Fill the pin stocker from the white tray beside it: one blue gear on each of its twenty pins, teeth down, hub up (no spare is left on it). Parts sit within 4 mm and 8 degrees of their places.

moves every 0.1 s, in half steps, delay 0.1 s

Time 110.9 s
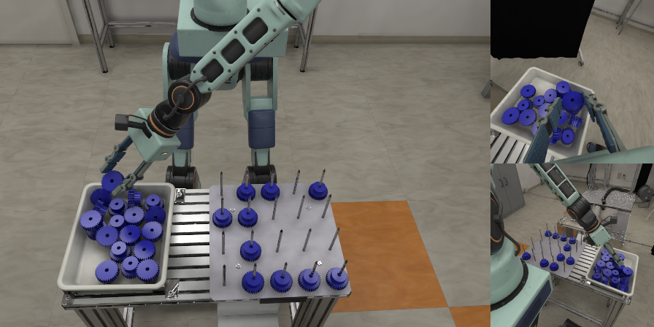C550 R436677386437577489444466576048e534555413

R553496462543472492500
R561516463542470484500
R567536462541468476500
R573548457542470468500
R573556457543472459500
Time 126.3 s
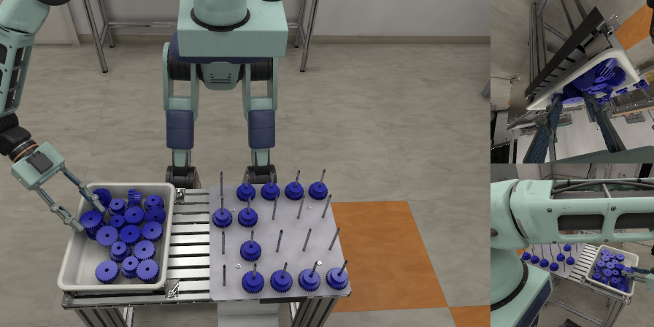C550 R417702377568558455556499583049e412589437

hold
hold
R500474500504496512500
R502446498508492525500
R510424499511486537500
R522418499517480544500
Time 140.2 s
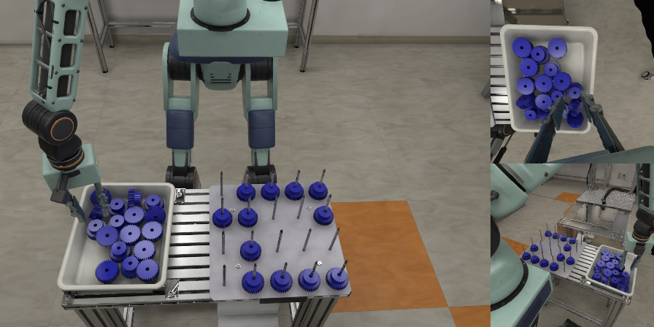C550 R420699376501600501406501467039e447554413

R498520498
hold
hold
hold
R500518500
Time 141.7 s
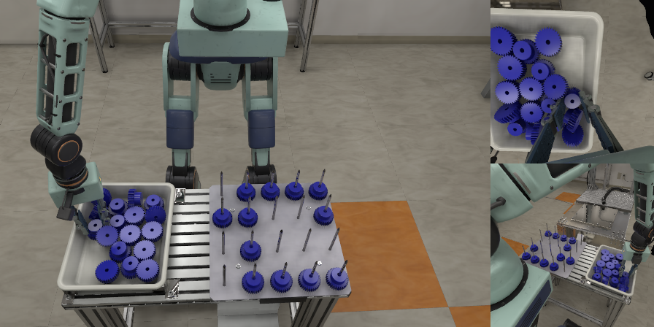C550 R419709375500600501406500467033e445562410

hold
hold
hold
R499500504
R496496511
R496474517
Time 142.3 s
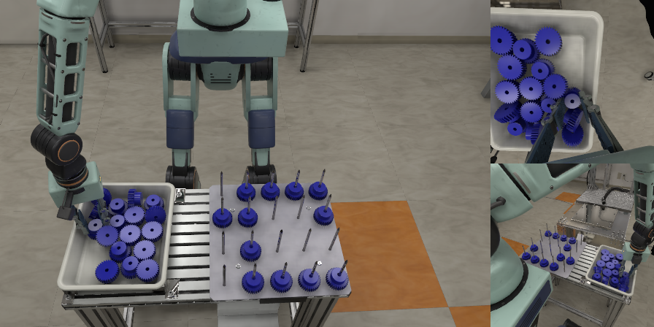C550 R419709376500600501406501467033e445561411

R503446520
R528422522500502500500
R554414522502504500500
R584432510502504500500
R607458498502506500500
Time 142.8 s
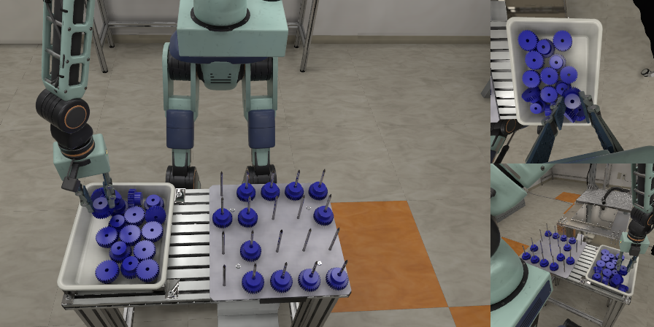C550 R427691381499600500405499469033e450546416

R616478489502506500500
R617484485502506500500
R619488485502506498500
R621490486500506498500
R619488486500506498500
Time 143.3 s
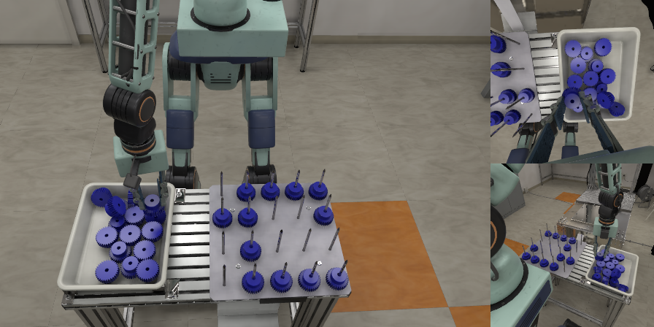C550 R462686378499600501403499475033e476536414

R619488485500506500500
R619488485500506500500
R617488485500506498500
R617488487500506498500
R619488486500506498500
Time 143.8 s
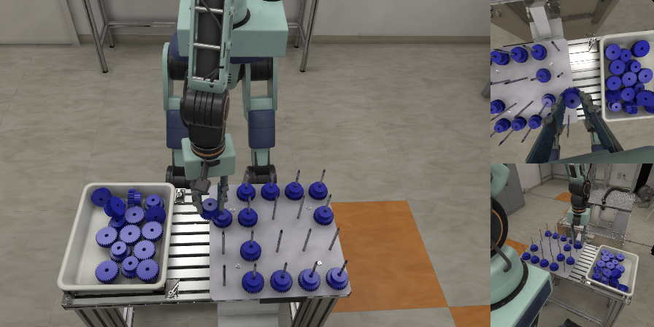C550 R495682374499600500402499481033e499534415

R619488485500506498500
R617490485500506500500e581508516
R617490485500506500500e580512519
R619488486500506498500e571514518
R617488487500506498500e565516517
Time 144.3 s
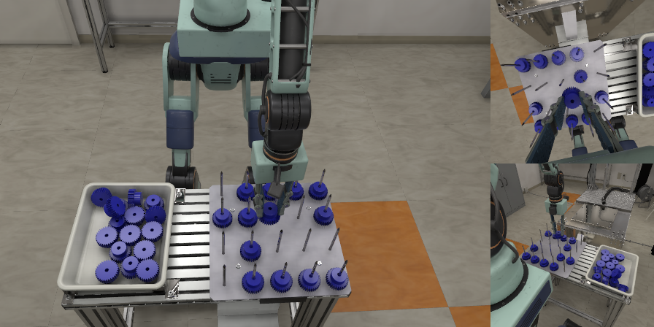C550 R527679370499600501401499487033e521536419

R619488485500506498500
R615488485500506500500
R611492486500506500500
R587508489498504498500
R556522494498502498500
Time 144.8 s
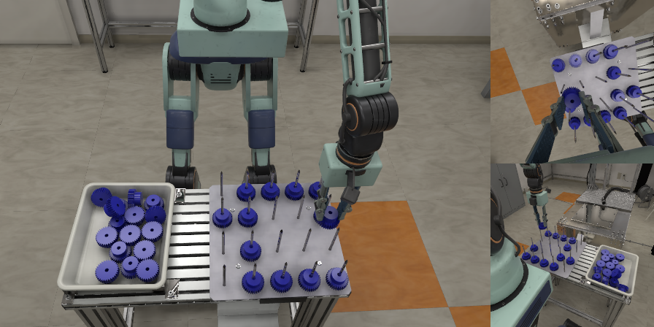C550 R557678366498600501400499493033e537543423

R526522496500502498500
R508512499
R500504498
hold
R500500500
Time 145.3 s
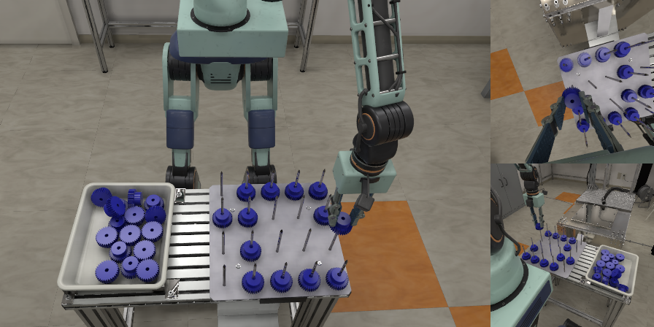C550 R561681366499600500400499494033e539547422

hold
R500502500
R500512498504500499500
R500522498506500499500
R500532498
R500542498
R500562500
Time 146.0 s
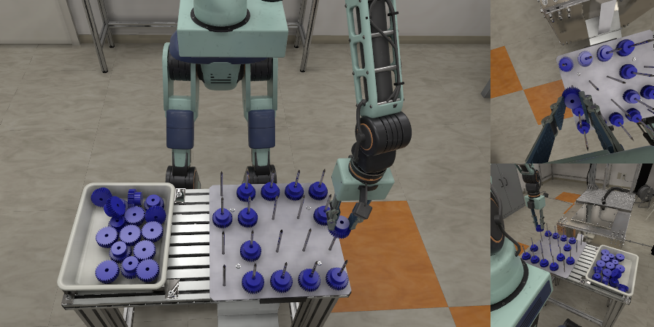C550 R561686365500600503400500494033e539552418

R500576500
R500580500
R500572498
R500552500
R500532500500500500510
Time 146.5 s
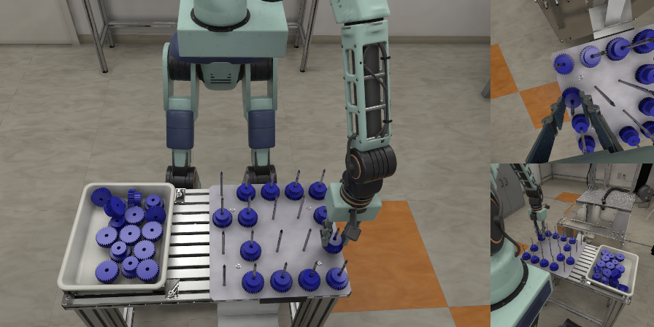C550 R561706365499600504400500494033e542566412

R500516500500500500500
hold
hold
hold
hold
R498472500
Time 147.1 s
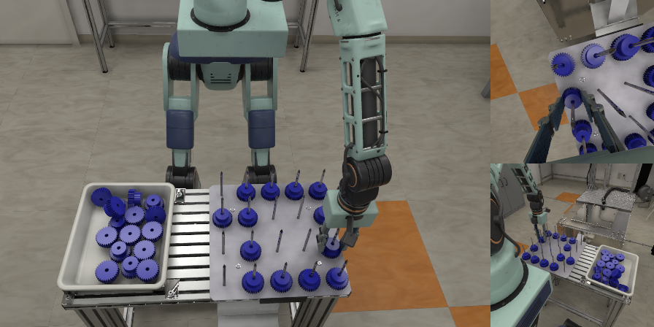C550 R561709365500600503400500494043e542568412

R498438500500500500514
R494404501500502500500
R482388503504506499500
R456388504505512495500
R428400507509520495500
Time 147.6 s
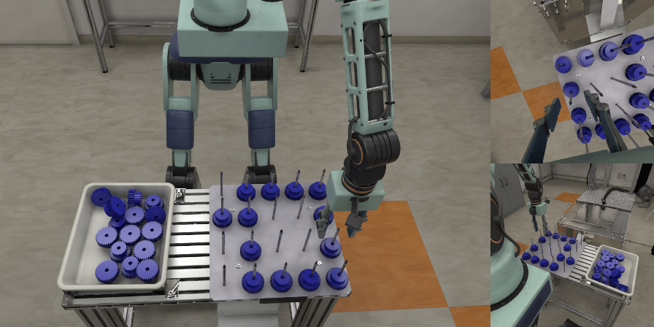C550 R559690366500600504400500496057e538553417

R405430512513526492500e430440504
R387458513515532490500e422456493
R375482514517536489500
R371496515517536489500
R373504515514536488500
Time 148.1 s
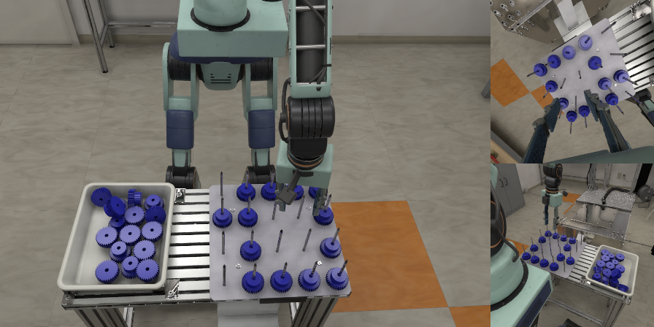C550 R529673369512598514404509526057e513537416

R373508517514536488500
R371512517517536489500
R371514515517536489500
R371516515515536490500
R371518517515536490500
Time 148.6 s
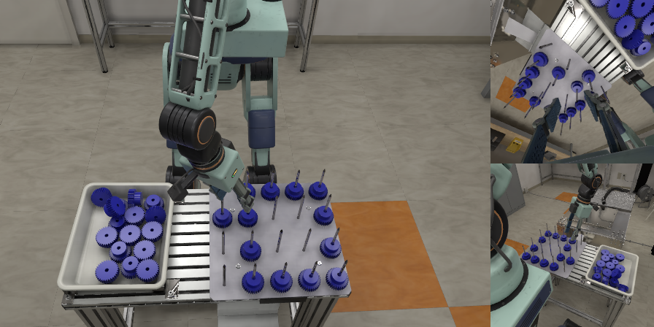C550 R497675373528594520418513555057e493539410

R377522516514536488500
R375524516514534488500e415550482
R375528516513534490500
R375530516513536490500
R377532518515536490500
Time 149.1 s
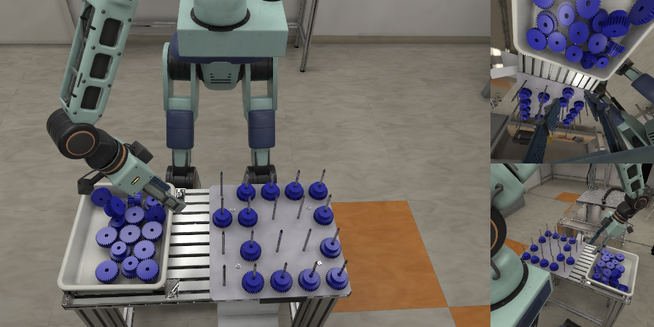C550 R459682378546587519445510583057e463555405

R375534518515534490500
R381534515513534490500
R385534517511534492500
R414538517509528493500
R453540513505518495500
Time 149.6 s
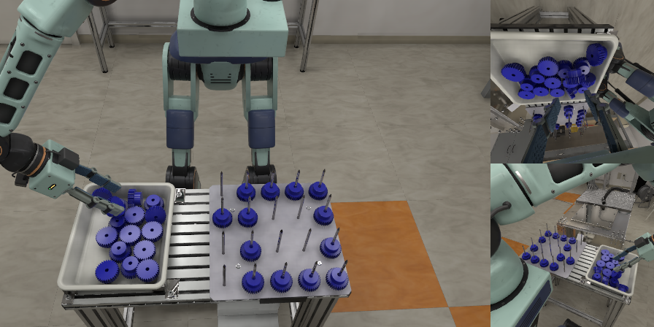C550 R429691382559580514473503596057e442574408

R484530504502510498500
R500512500
R502504500500500502500
hold
hold
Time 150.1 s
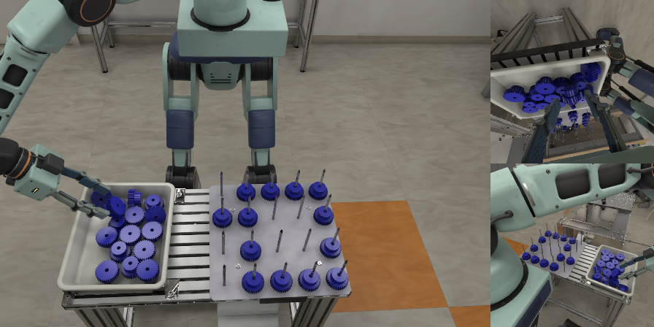C550 R424697384562578511482501598057e436583410

hold
R510512501
R521524503
R523528503
R519522503
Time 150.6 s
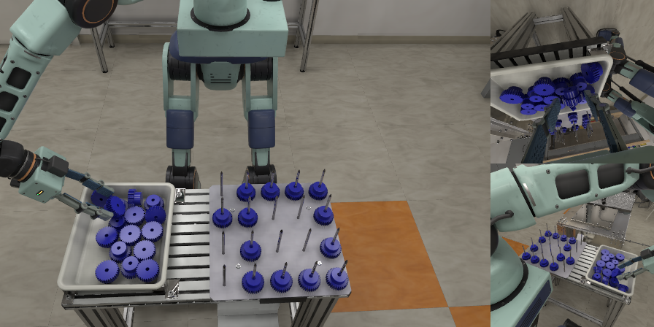C550 R426700384562578511482500598057e437584409

R510514503
hold
hold
R500500500500500500482
hold
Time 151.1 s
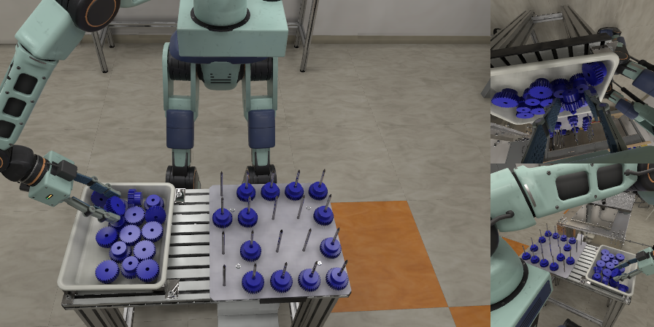C550 R428703385562578511482501598057e437584409

hold
hold
hold
hold
hold
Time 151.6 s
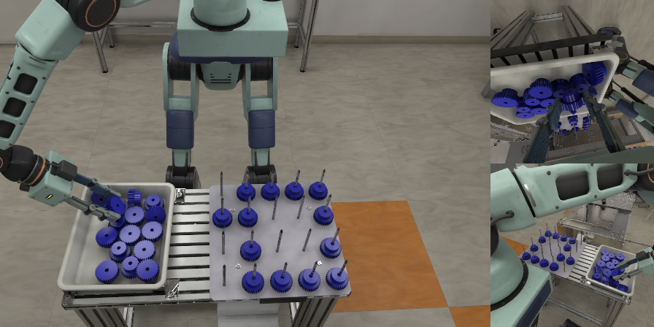C550 R428703385562578511482501598049e437584409

hold
R508476499500500502500
R523454493499502506500
R554454482498504516500e566408480
R587470475498504527500
R610484468499506533500
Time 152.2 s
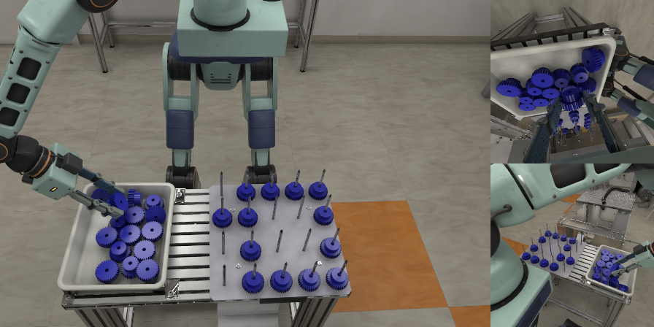C550 R437695382555583508484501599048e450566405

R614494467499506533500
R618506466499506535500
R614514467497508535500
R610526468496508531500
R601534471498506529500
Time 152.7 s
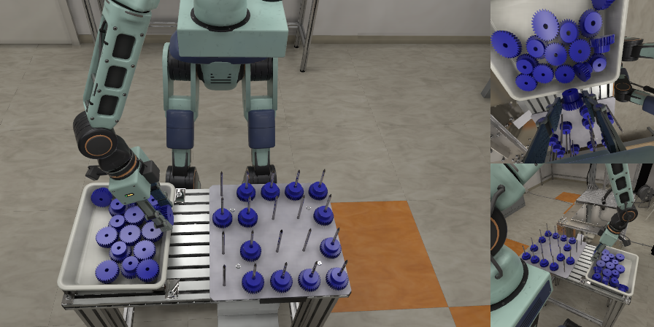C550 R468696373525597503491499600048e484551402

R576544479499504522500
R547544487498502514500
R521532493
R506514497
R498506500
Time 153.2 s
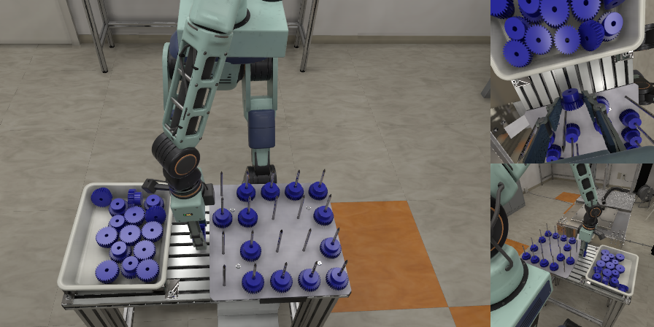C550 R483706369511599502493499600048e498557399

R498502500
hold
hold
R500510500e503510495
R500520500e501518492
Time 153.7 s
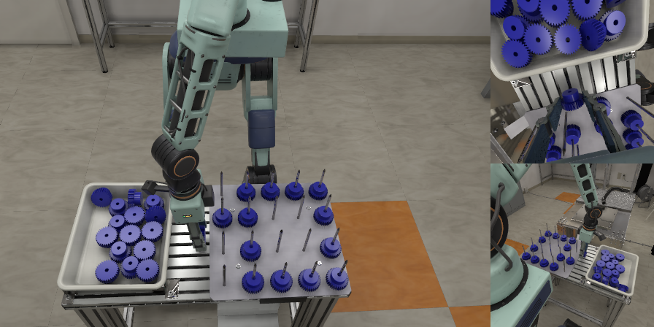C550 R482706369511599502493499600048e498558399

R500518500e497514494
R498508498498500500512e496504499
R500502500
hold
hold
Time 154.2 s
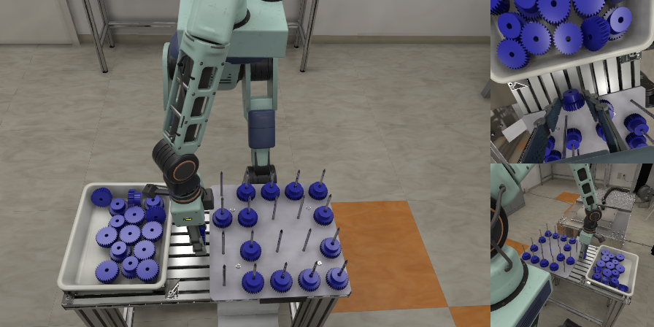C550 R482710369511599501493499600061e497560398

R500500500
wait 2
R494500501502500486500
R490502499504500469500
R480502499503500455500
R480500499502500445500
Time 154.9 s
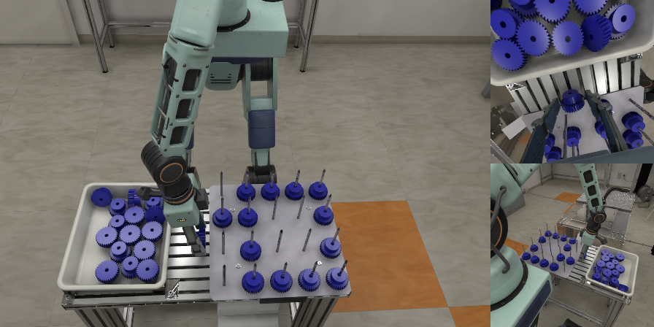C550 R481710369522598503493499600061e489562397

R480502499501500439500
R480504499503502439500
R482504499502502445500
R486502500502500457500
R492502501500500474500
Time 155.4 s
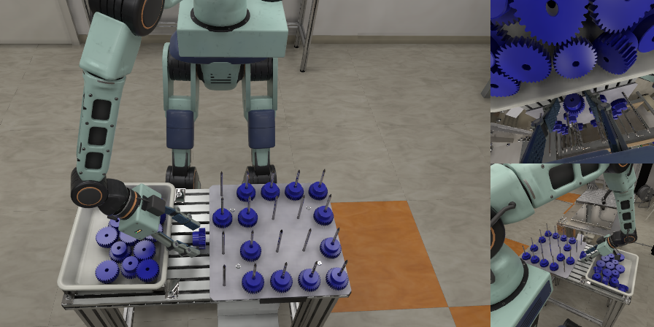C550 R476711369571571506493499600061e453586399

R496502501500502488500
hold
R500500500
hold
hold
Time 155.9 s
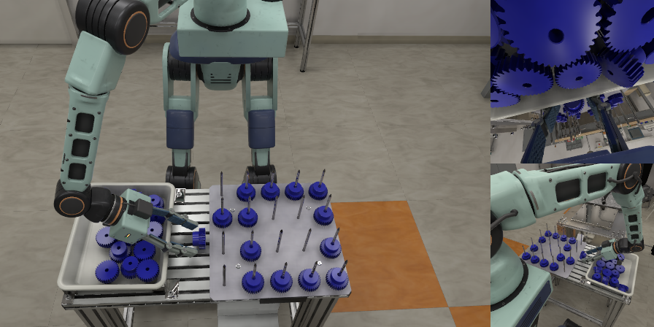C550 R475711369577564505494499600061e450590400

R500500500500500500463
hold
hold
hold
hold
hold
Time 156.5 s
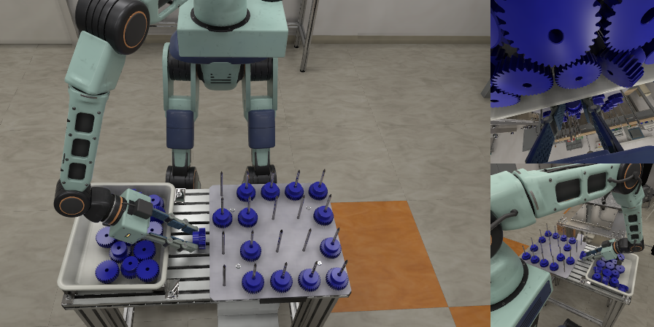C550 R475711369577564505494499600034e450590400

hold
hold
R502470500500500514500
R504436499498500531500
R508406501496498543500
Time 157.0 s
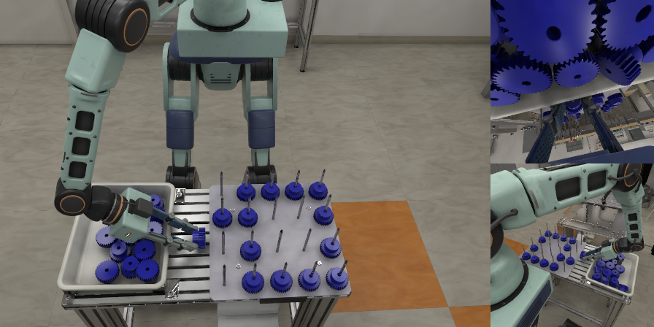C550 R476709369574567505494499600033e452585400

R514392500497498551500
R530394498500498557500e650344532
R546406497501498559500
R568424496499500559500e666400558
R582442494499500559500e657434562
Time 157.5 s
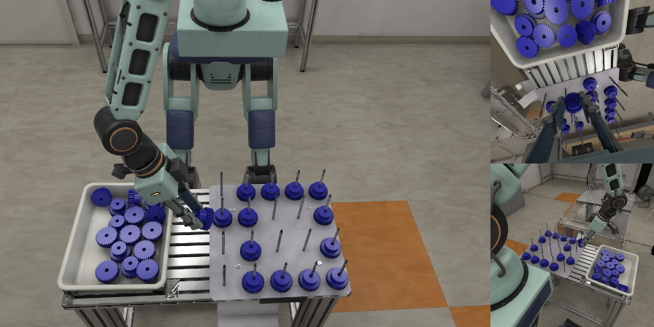C550 R482682368534594503494499600033e485543407

R590458491498500557500e660466559
R594472490498500555500e664500555
R596484490498498555500e663530551
R601494489497498559500e674562553
R603506489495500561500e674598555
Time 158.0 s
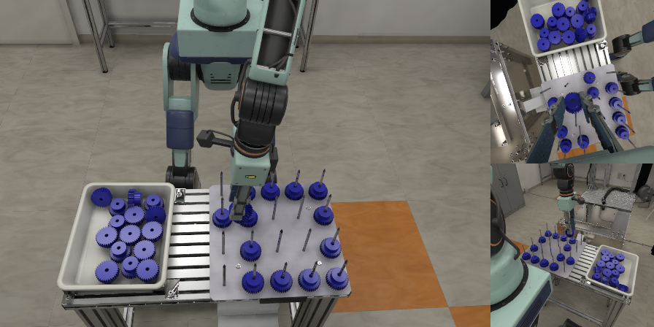C550 R508671366477597500493498600033e537540426

R603516489495500561500
R584528492495500551500
R560540495495498537500
R534538497497498521500
R512522498499500508500
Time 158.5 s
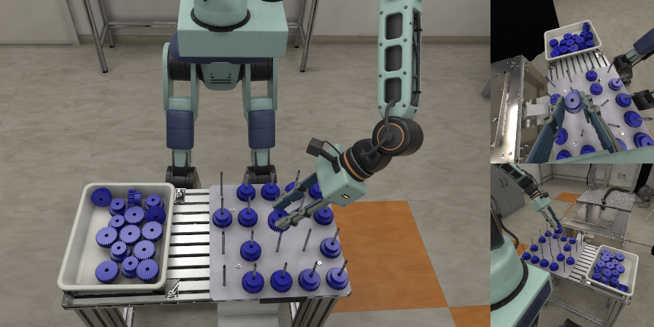C550 R530678364436577496493499600033e564570435

R502508500
hold
hold
R500504500
R500518500
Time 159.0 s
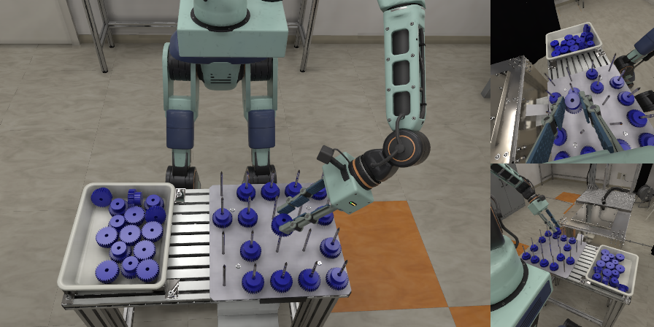C550 R530680364435576496494500600033e564571434

R498536500498500500500
R498558500
R500572500
R502586500
R500590500
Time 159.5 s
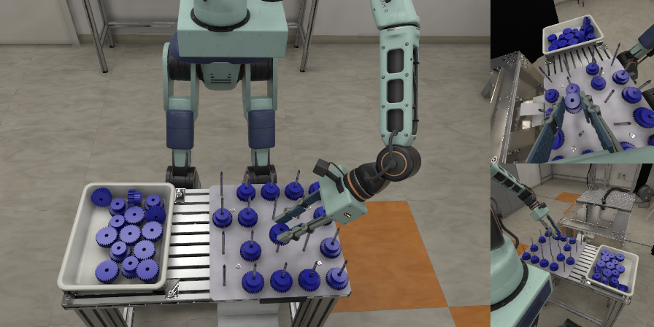C550 R530691364434575496494500600033e565580432

R500570500
R500544500500498498510
R500520500500498498509
R500506500
hold
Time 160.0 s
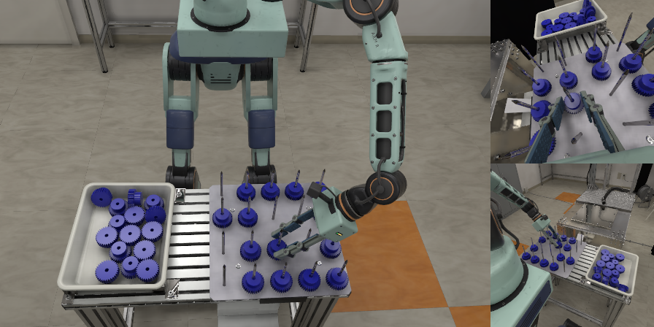C550 R530708364435576495493500600043e564593429

hold
hold
R498470500499506494500
R494438501498510486497
R477410505497514476500
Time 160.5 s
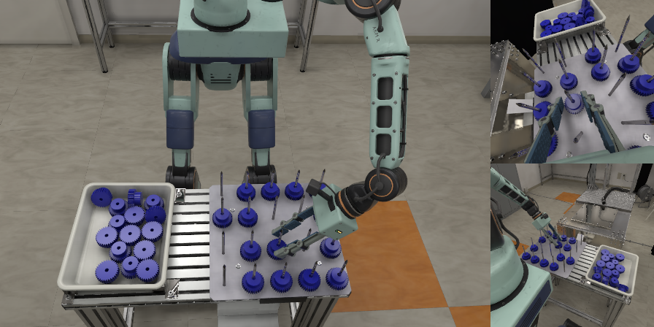C550 R530701364439579497497501600040e564584429

R453400511496518472500
R420416520496520470500
R397448527496520472500
R385482531499518478500
R379506532499514482500
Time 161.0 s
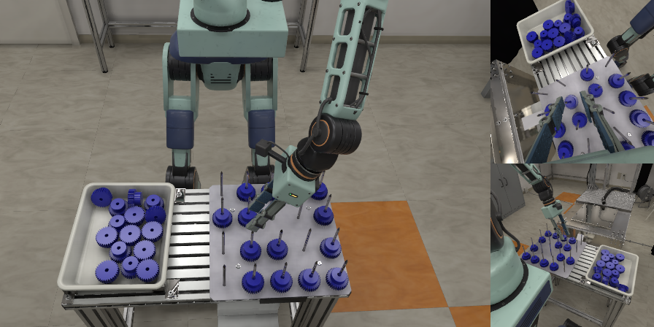C550 R507683370461592502515504599040e546551424

R379516532498512484500
R379518532498510484500
R381518532498510484500
R380518534498512484500
R380518534498510484500
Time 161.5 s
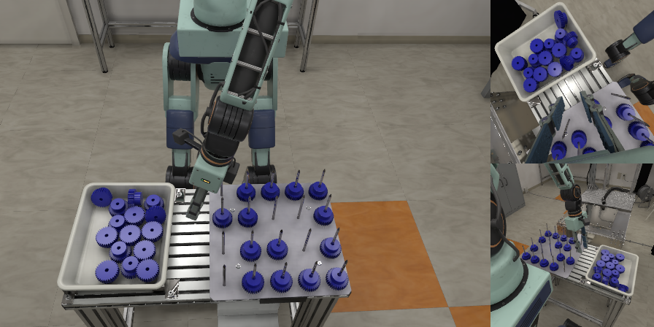C550 R474689379477597503526503597040e515543411

R379518532498510484500
R380520534497512482500
R381520532497512482500
R379518532498510484500
R387520531498510486500e351516532
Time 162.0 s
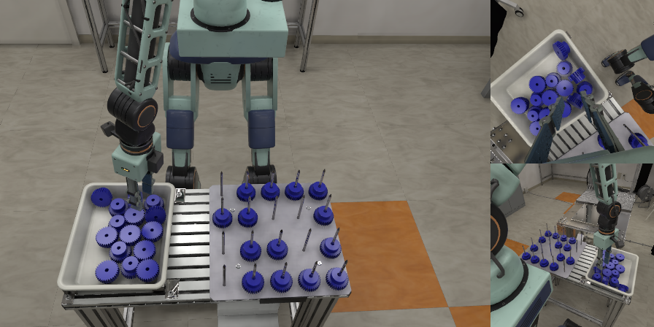C550 R441694388493600503535500594040e471543410

R415530525498508488500e383526527
R442536517497506492500e421532516
R475528508
R492514501
hold
